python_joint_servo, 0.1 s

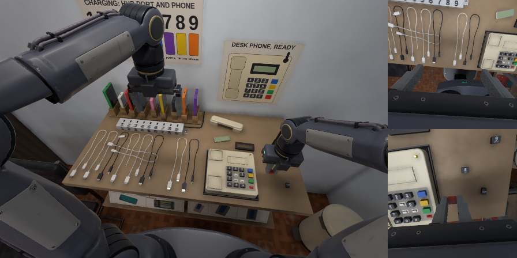R joints -5 16 -5 116 -25 51 20, 386 -237 940, 1 -1 -100, -4 -100 1, 17. L joints -27 13 -3 81 -18 94 24, 417 156 1167, 0 0 -100, 0 -100 0, 110. Torso joints 500. Base. Camera 50 9 1511, 66 8 -75, 12 -99 0
right.servo_j([-0.090, 0.272, -0.079, 2.029, -0.439, 0.886, 0.343])
right.gripper.move(0.017)
left.servo_j([-0.466, 0.235, -0.059, 1.415, -0.307, 1.634, 0.411])
left.gripper.move(0.110)
torso.move(0.500)
base.move(0.000, 0.000, 0.000)

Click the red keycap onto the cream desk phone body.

right.servo_j([-0.183, 0.236, -0.038, 2.141, -0.445, 0.871, 0.469])
right.gripper.move(0.000)
